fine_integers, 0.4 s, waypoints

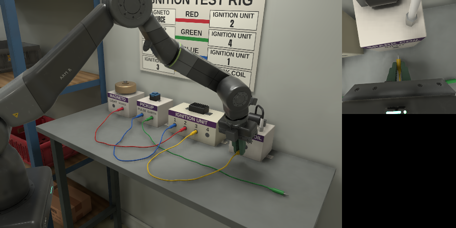R 756 60 52, 28 19 -94, 55 -84 0, 10. Camera 312 -665 496, 26 89 -37, 96 -27 2
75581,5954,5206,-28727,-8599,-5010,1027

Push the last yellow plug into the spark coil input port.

75949,6381,4910,-28345,-9491,-5042,27
